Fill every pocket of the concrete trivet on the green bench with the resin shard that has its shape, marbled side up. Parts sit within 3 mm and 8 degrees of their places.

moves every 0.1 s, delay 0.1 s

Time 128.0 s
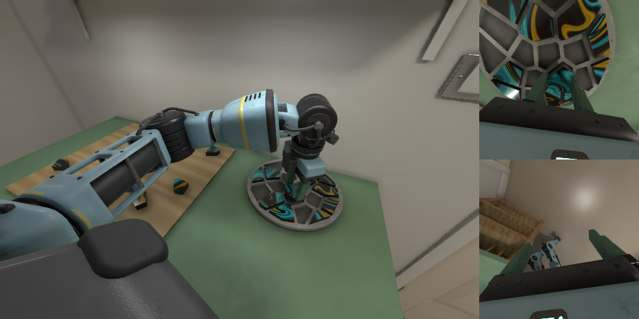C538 R614576188500600500535500406110e587519116 L534597337500600501526501404047e459555338 E540538

L500507500500499500500
L500507500
L500507500
L500507500
L500505500
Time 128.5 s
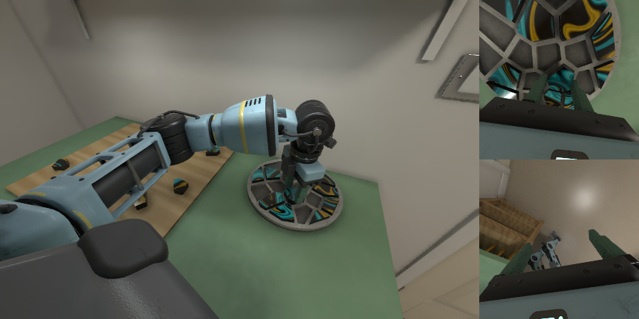C538 R614576188500600500535500406110e587519116 L534601337500600501528501404047e458557338 E540538

hold
hold
L500500500500500500514
L500500500500500500507
hold
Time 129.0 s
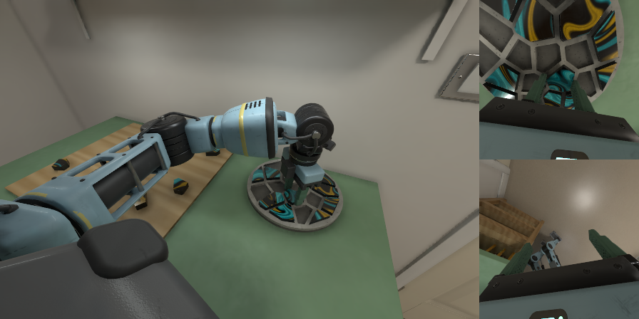C538 R614576188500600500535500406110e587519116 L534602337500600501528501404061e458557338 E540538

hold
hold
hold
L500494500
L500488500
L497483500
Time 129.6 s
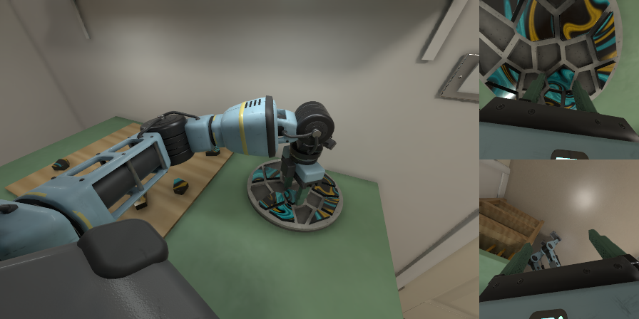C538 R614576188500600500535500406110e587519115 L534599337500600501528501404054e458556338 E540538

L490482501500501500505
L477484505
L464488507500501500500e467493506
L451492509499502500500e453493506
L443495511499503500500e444498502
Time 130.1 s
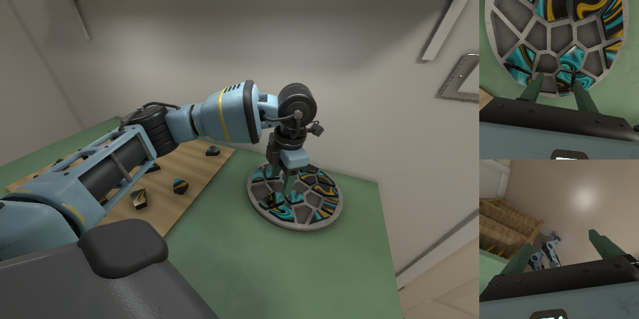C538 R614576187500600500535500406110e586519115 L518591340500600501525501403059e443552340 E540538

L439498512499503500500e440500497
L439500512500503501500
L439501511500503501500
L439499512
L438500512499502500500
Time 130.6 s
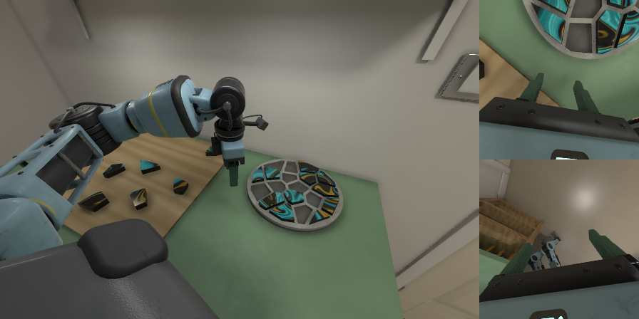C538 R614576188500600500535500406110e587519115 L484591346500600501521501402059e410552335 E540538

L440501511499503500500
L440500512500503501500
L440500512500503501500
L439500512500503500500
L439500512500503500500
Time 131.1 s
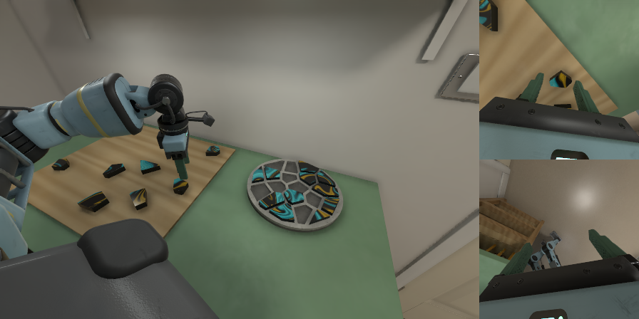C538 R614576188500600500535500406110e587519115 L450591352500600501515501401059e382547317 E540538

L440500512e467493466
L439500512500502500500
L439500512500503500500
L440500512500503501500
L440500512500503501500e486496476
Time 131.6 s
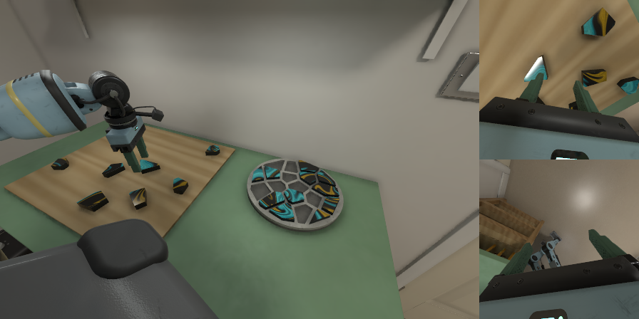C538 R614575187500600500535500406110e586519115 L416590358500600500510500400059e368542299 E540538

L440500512500503500500e489499480
L439501512500502500500
L439501512500502501500
L440500512500503501500
L439499513501503500500e498501496
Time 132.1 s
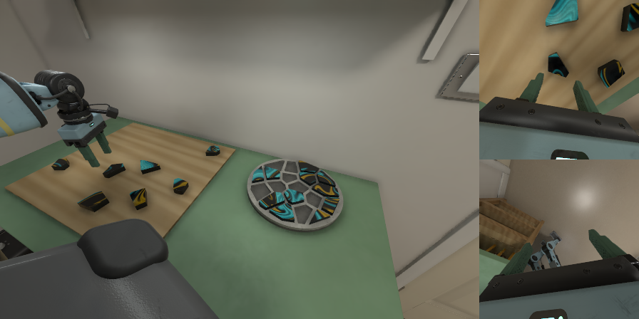C538 R614576188500600500535500406110e587519115 L382591364500600500505500400059e364541290 E540538

L439500513501503501500e501502503
L441501512500503501500e504500509
L446502511500503501500e506501512
L454504510e507502513
L466509508501501501500e506503513
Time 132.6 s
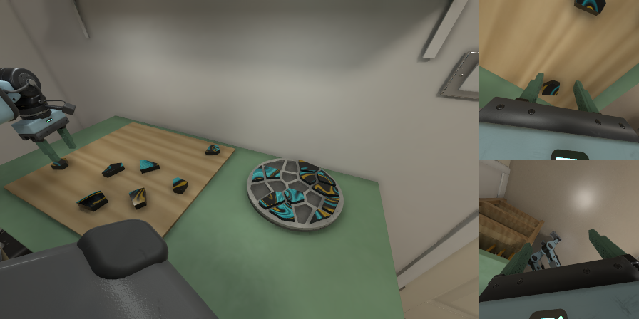C538 R614575187500600500535500406110e586519115 L351590369500600500500500400059e366541294 E540538

L476513506500501501500e506503511
L487515504500501501500e504503507
L495513503e502502502
L498508501e500504501
Le500501500
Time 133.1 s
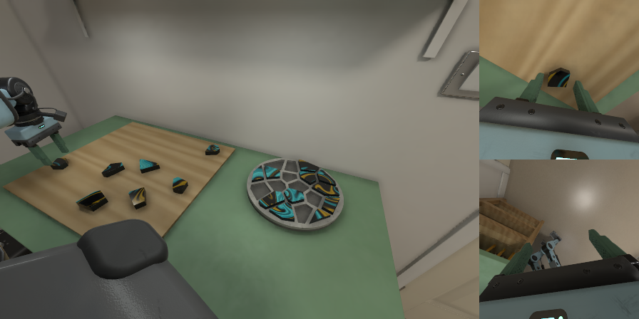C538 R614575187500600500535500406110e586519115 L343597371499600500499500400059e367543298 E540538

L501501500
hold
hold
hold
L500504501
L500507501
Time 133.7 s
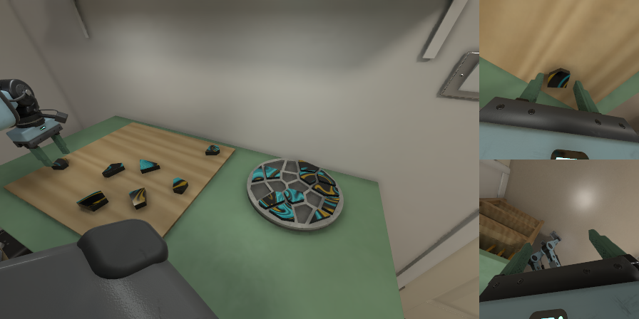C538 R614575187500600500535500406110e586519115 L344598371499600500499500400059e367543298 E540538

L500508500
L499508500
L500505500
L500502500
hold
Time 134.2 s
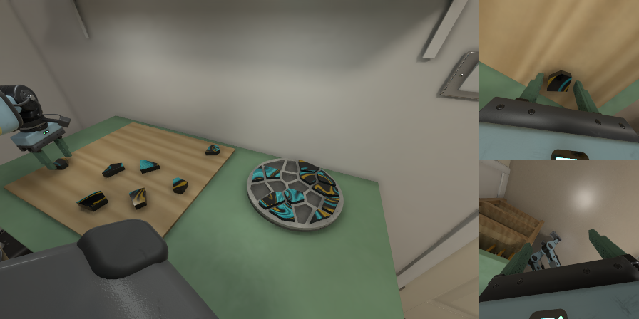C538 R614575187500600500535500406110e586519115 L344601371499600500499500400059e368543298 E540538

L500500500500500500475
hold
hold
hold
hold
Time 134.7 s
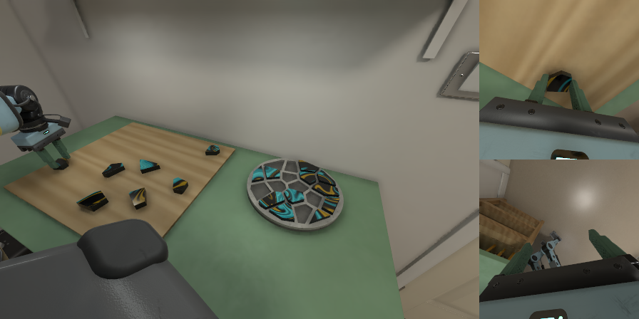C538 R614575187500600500535500406110e586519115 L343601371499600500499500400041e368543298 E540538

hold
L500494500500500500490
L500488500
L503483499500499500500
L510480498500497500500
L523482495500493500500
